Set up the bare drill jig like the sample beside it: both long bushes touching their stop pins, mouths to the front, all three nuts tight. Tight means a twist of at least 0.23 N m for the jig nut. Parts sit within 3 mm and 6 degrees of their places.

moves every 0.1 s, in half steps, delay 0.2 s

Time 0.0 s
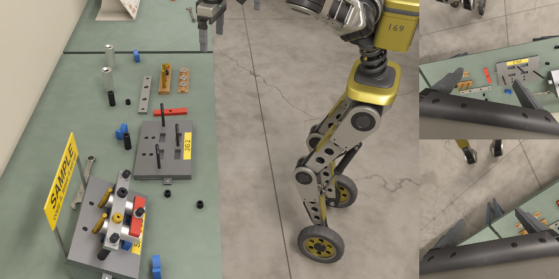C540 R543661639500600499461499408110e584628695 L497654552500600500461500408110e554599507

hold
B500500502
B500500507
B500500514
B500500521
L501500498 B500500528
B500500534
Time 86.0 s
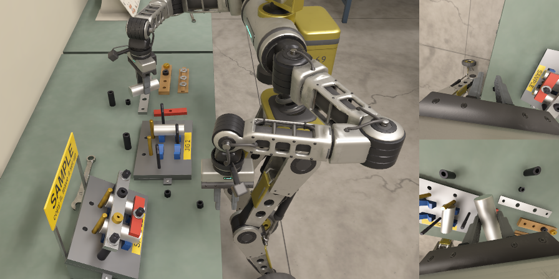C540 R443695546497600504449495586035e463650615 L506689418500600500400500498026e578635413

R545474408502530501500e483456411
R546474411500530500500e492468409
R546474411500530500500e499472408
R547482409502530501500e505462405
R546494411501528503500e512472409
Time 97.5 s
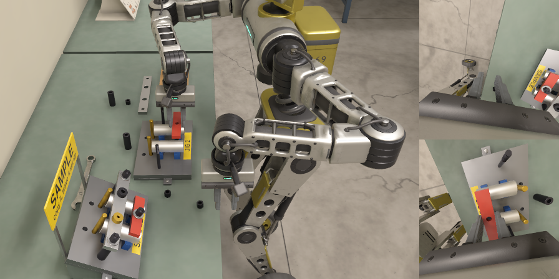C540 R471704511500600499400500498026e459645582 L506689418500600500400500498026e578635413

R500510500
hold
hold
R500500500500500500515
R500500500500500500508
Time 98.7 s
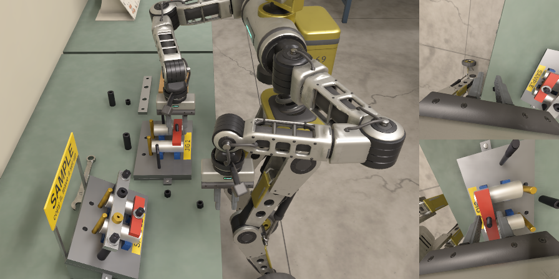C540 R471710511500600499400500498034e459648582 L506689418500600500400500498026e578635413

R481426500500500500510
R451450501
R421482499
R407502500
R406510502
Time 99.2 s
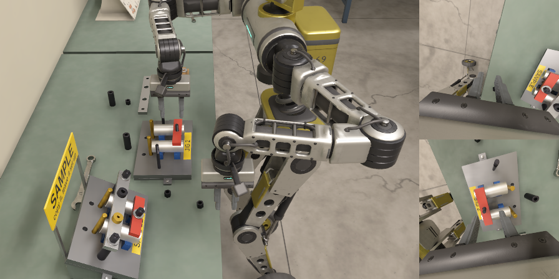C540 R466694511500600499400500498044e458640583 L506689418500600500400500498026e578635413

R407516503502500501500
R411522505
R420538508
R435552512
R462558510
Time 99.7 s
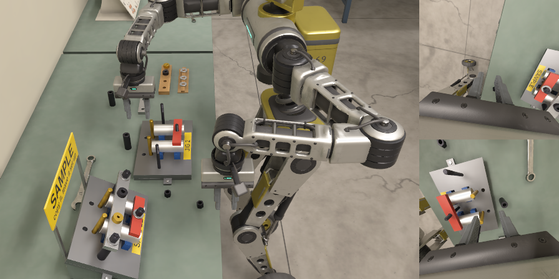C540 R440696512500600500400500498044e458640582 L506689418500600500400500498026e578635413

R484554504
R497532501
R500512500
hold
hold
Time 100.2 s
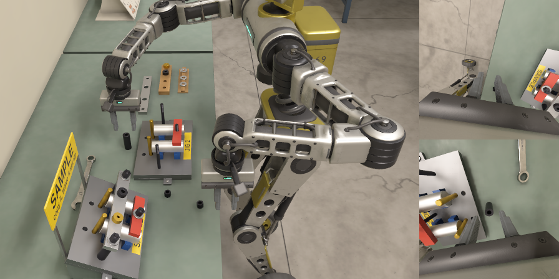C540 R431709514500600500400500498044e459647580 L506689418500600500400500498026e578635413

R500522500
R500546500
R501554498
R500546500
R500526500500498500500
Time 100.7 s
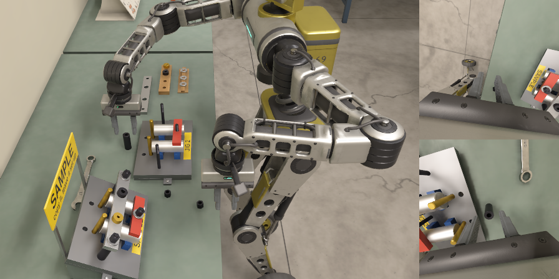C540 R431715514500600500400500498044e460649579 L506689418500600500400500498026e578635413

R500508500
hold
R500500500500500500460
R500500500500500500460
R500500500500500500464
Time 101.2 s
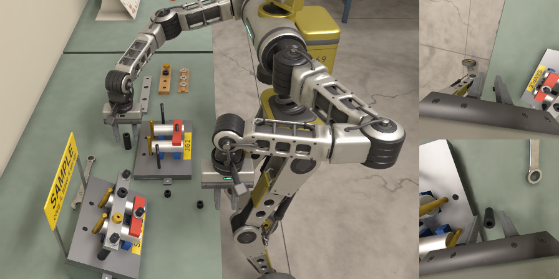C540 R431721514500600500400500497044e460652578 L506689418500600500400500498026e578635413

hold
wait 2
R500472500
R499444495
R493428477
R487426455
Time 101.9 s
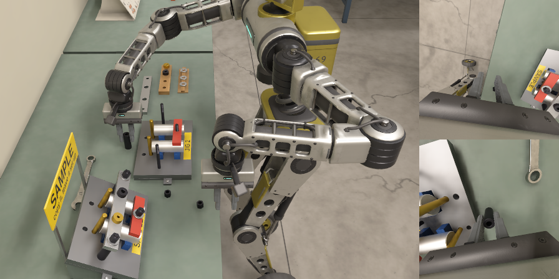C540 R431719514500600500400500497021e460651579 L506689418500600500400500498026e578635413

R489430437
R502440431
R528448438
R553454446
R572462457
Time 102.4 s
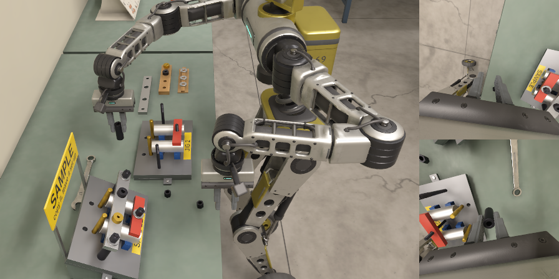C540 R429700501500600500400500497021e462642565 L506689418500600500400500498026e578635413

R582468465
R586472470
R584480473
R566498479
R544512484
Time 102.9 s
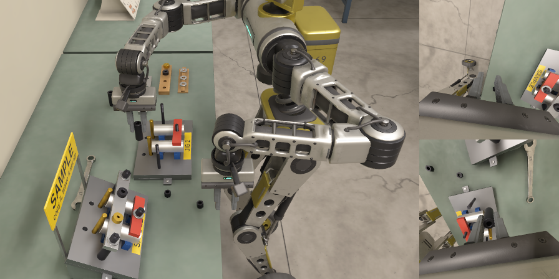C540 R449690489500600500400500497021e464637560 L506689418500600500400500498026e578635413

R521512492
hold
hold
hold
R500502500
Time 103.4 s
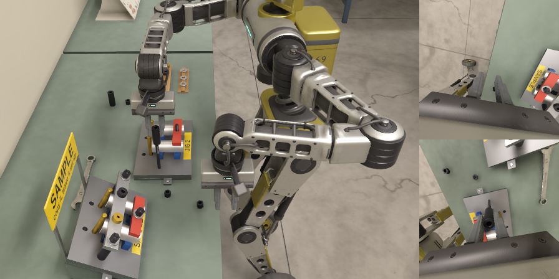C540 R459691485500600500400500497021e465637557 L506689418500600500400500498026e578635413

R500506500
R500510500
R500510500
R500510500
R500508500
R500504500
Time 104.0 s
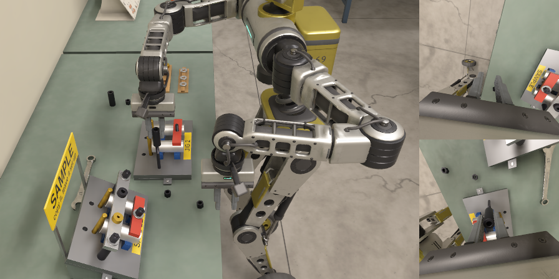C540 R459693485500600500400500497021e465638557 L506689418500600500400500498026e578635413

hold
hold
R500520500
R500538500
R500546500
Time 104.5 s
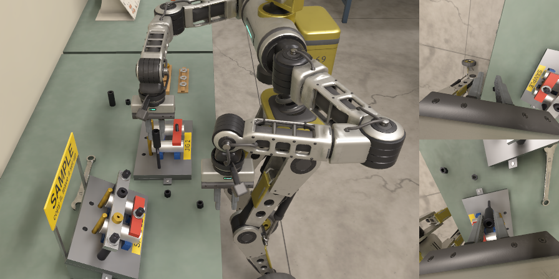C540 R459694485500600500400500497021e465639557 L506689418500600500400500498026e578635413

R500546500
R500544500
R500544500
R500542500
R500538500
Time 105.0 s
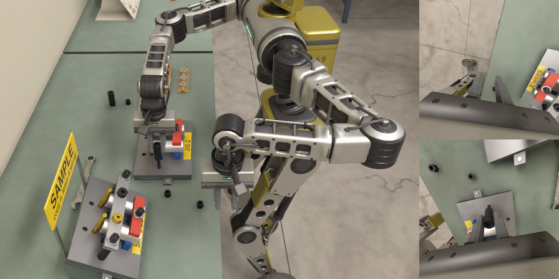C540 R459707485500600500400500497021e466645557 L506689418500600500400500498026e578635413

R500530500
R500518500
R500508500
hold
hold
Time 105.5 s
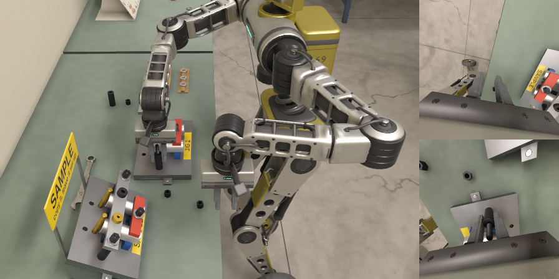C540 R459716485500600500400500497021e467650556 L506689418500600500400500498026e578635413

R500500500500500500514
R500500500500500500509
hold
hold
hold
hold
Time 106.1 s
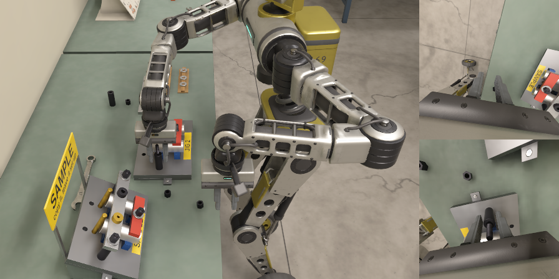C540 R459716485500600500400500497030e467650556 L506689418500600500400500498026e578635413

R500470500
R500438500
R500422500
R500420504500500500514
R489426522
R474440543
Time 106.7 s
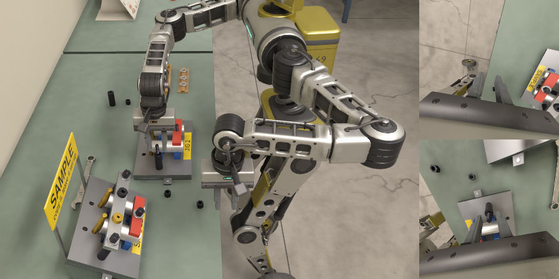C540 R459702486500600500400500497035e466644557 L506689418500600500400500498026e578635413

R459470564
R452498581
R449512586
R449514586
R448516588
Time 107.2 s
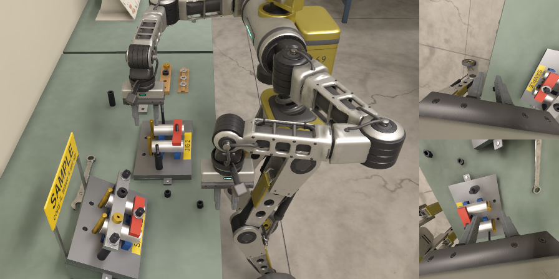C540 R449693502500600499400500497044e460638571 L506689418500600500400500498026e578635413

R448516588
R448516588
R449514586
R449514586
R448514588
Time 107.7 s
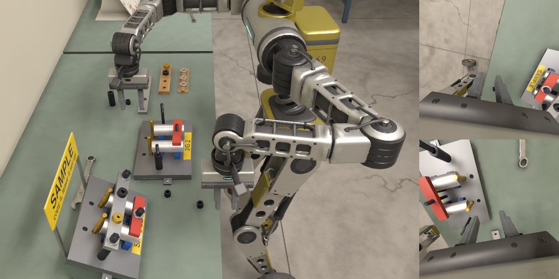C540 R435697526500600499400500497044e458639593 L506689418500600500400500498026e578635413

R448516588
R448516588
R448514588
R449514586
R450518584
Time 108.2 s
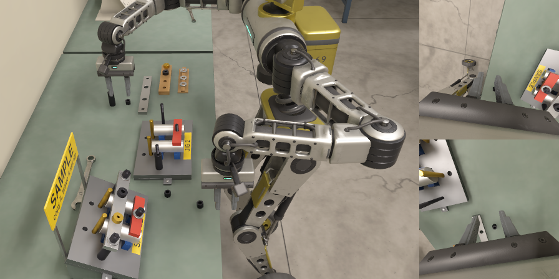C540 R421701550500600499400500497044e460641610 L506689418500600500400500498026e578635413

R450524580
R461532561
R475534541
R489522519
R497508505
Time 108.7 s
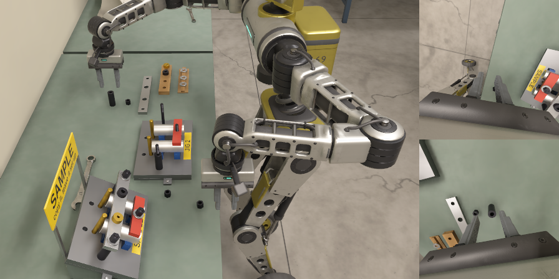C540 R409708571500600499400500497044e463644618 L506689418500600500400500498026e578635413

R500500500
hold
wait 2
R500524500501500498500
R500546500
R500554500
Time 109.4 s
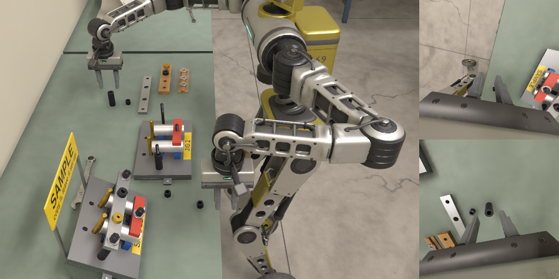C540 R408710572499600500400499497044e463645618 L506689418500600500400500498026e578635413

R500546500
R500526500
R500508500
hold
R500500500500500500460
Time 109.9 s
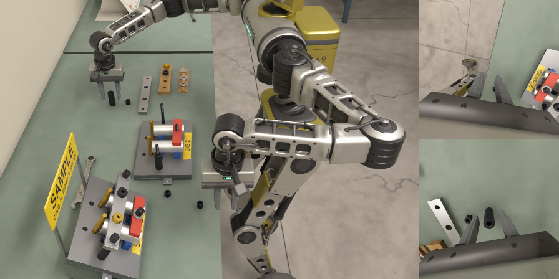C540 R408721572500600500400500497044e463650615 L506689418500600500400500498026e578635413

R500500500500500500460
R500500500500500500460
hold
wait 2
R500472500
R503442495
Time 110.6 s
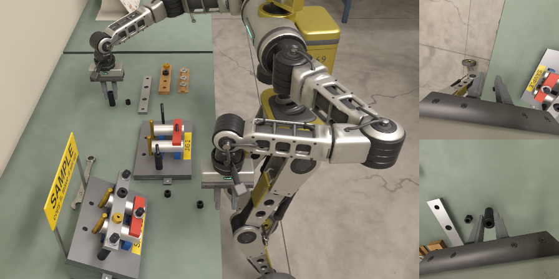C540 R408721572500600500400500497021e463650615 L506689418500600500400500498026e578635413

R519428476
R537434454
R547442442
R555452435500502500500
R561460436
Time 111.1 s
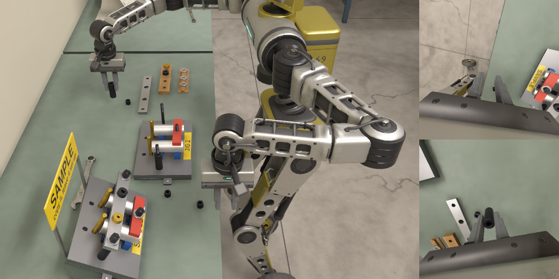C540 R412708567500600500400500497021e463644617 L506689418500600500400500498026e578635413

R568464441
R572466445
R578466451
R580468455
R582472456
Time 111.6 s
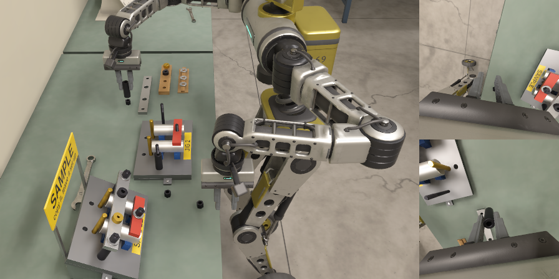C540 R429696550500600500400500498021e461640615 L506689418500600500400500498026e578635413

R584476457
R582482460
R565498469
R543514479
R521514489
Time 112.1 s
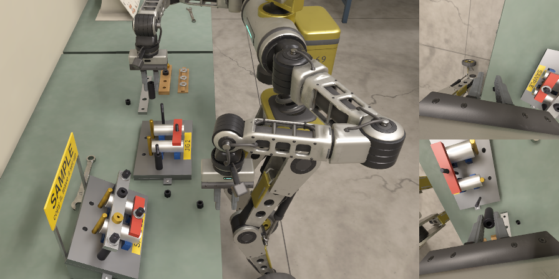C540 R452689538500600500400500498021e460637610 L506689418500600500400500498026e578635413

hold
hold
hold
R500502500
R500504500
R497508501
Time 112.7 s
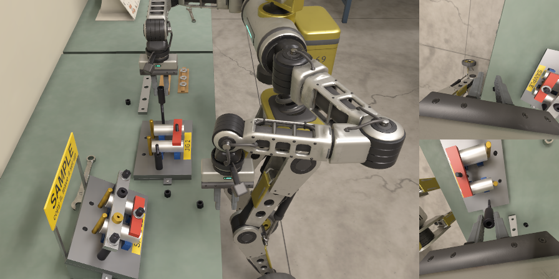C540 R458691535500600500400500498021e459638607 L506689418500600500400500498026e578635413

R497510501
R500510500
R502508501
R500504500
hold
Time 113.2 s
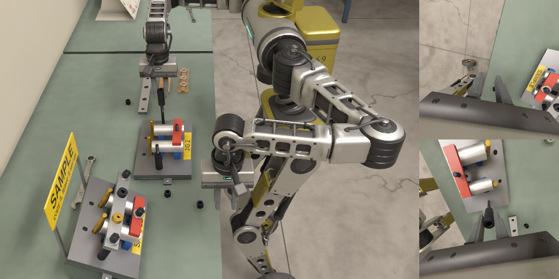C540 R458694535500600500400500498021e459639607 L506689418500600500400500498026e578635413

hold
R500518500
R500538500
R500546500
R500546500
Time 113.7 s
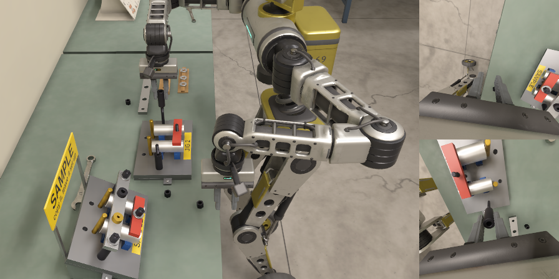C540 R458696535500600500400500498021e459641607 L506689418500600500400500498026e578635413

R500546500
R500544500
R500542500e502512501
R502540501
R500528500
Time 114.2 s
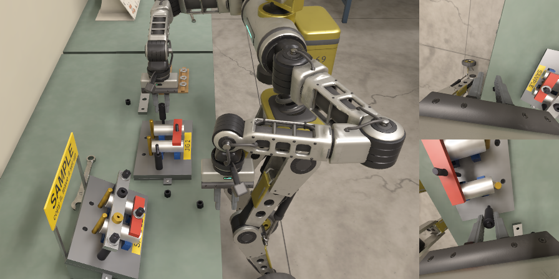C540 R458709535500600500400500498021e460647607 L506689418500600500400500498026e578635413

R500518500
hold
hold
R500500500500500500515
R500500500500500500509
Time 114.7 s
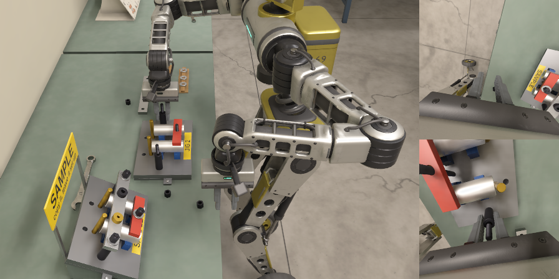C540 R458716535500600500400500498021e460650606 L506689418500600500400500498026e578635413

hold
hold
hold
hold
R500468500
R500434500
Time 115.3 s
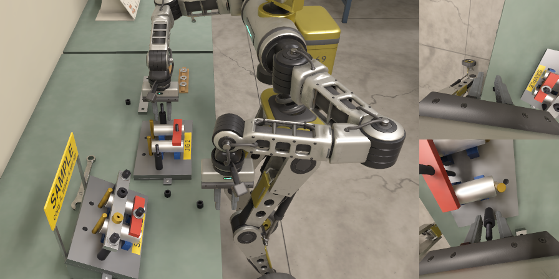C540 R458716535500600500400500498030e460650606 L506689418500600500400500498026e578635413

R500416500
R498416503500500500524
R487436530
R475468562
R465504582
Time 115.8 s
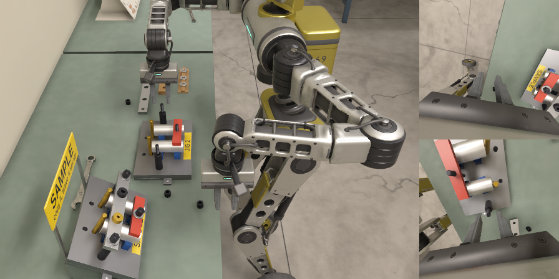C540 R457697536500600500400500498048e460641608 L506689418500600500400500498026e578635413

R461532589
R462544591
R462546591500498500500
R462546591
R462546591
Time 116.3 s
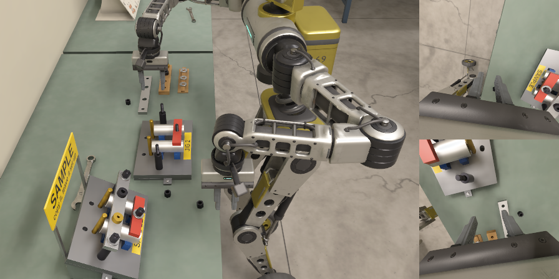C540 R447702560500600500400500498054e467642627 L506689418500600500400500498026e578635413

R463548590
R463550585
R471552564
R483548541
R493530519
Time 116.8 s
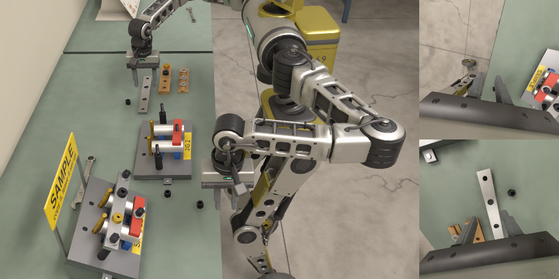C540 R437715584500600500400500497054e478646641 L506688418500600500400500498026e578635413

R499510506
hold
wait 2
R498498499
hold
hold
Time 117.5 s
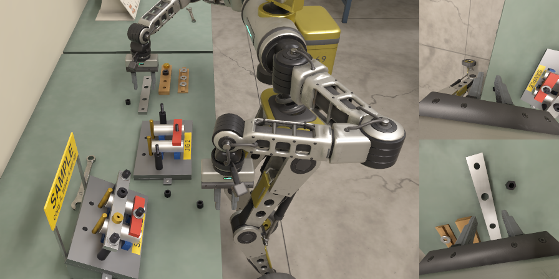C540 R436721588500600500400500497054e480648642 L506689418500600500400500498026e578635413

R501500498
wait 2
R500518500
R500534500e493506491
R500534500
R498526499
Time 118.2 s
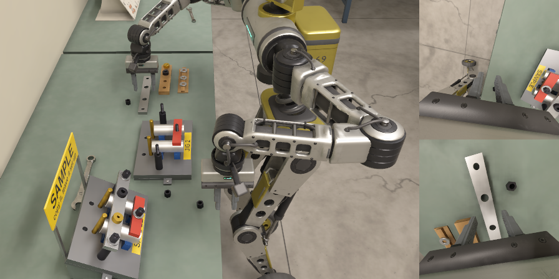C540 R436723588500600500400500497054e479648642 L506689418500600500400500498026e578635413

R502516501
hold
hold
R500500500500500500460
R500500500500500500460
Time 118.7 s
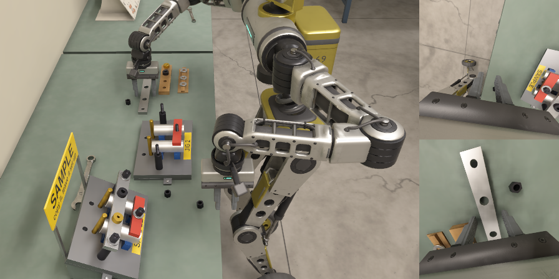C540 R436728588500600500400500497054e478650641 L506689418500600500400500498026e578634413

R500500500500500500460
R500500500500500500490
R500500500500500500490
R500500500500500500490
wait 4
R499468497
R501436491
R500424458
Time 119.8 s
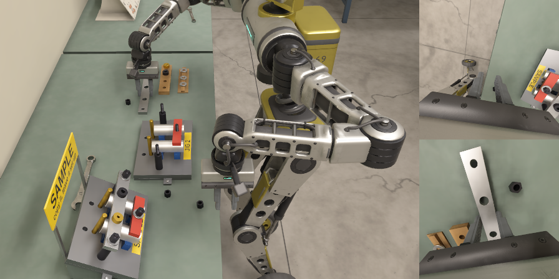C540 R436728588500600500400500497032e479650641 L506689418500600500400500498026e578634413

R501428424
R502440403
R502452399
R509460398
R514458399
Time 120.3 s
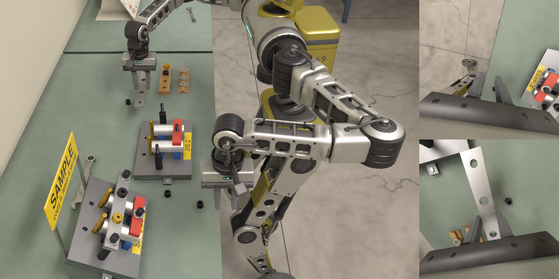C540 R436712573500600500400500497032e472645635 L506689418500600500400500498026e578634413

R520460400e463484425
R524460400e467478422
R532460403
R540460405
R545460408
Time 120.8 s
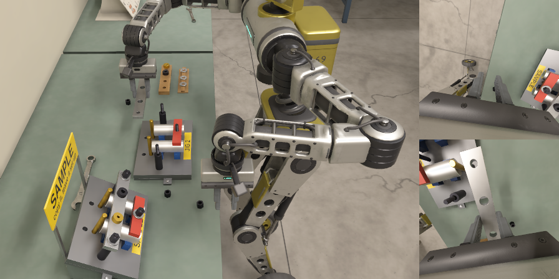C540 R440701546500600500400500497032e461642614 L506689418500600500400500498026e578635413

R549464410
R551472411
R550486413
R536514435
R522536464
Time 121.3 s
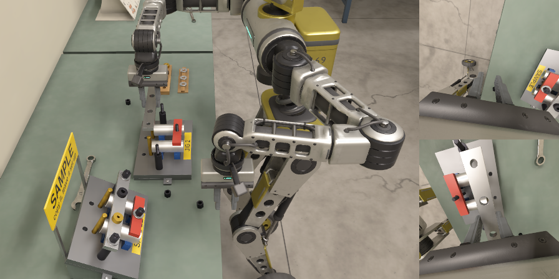C540 R453693520500600500400500497032e457638592 L506689418500600500400500498026e578635413

R508528486
hold
R500496500
hold
hold
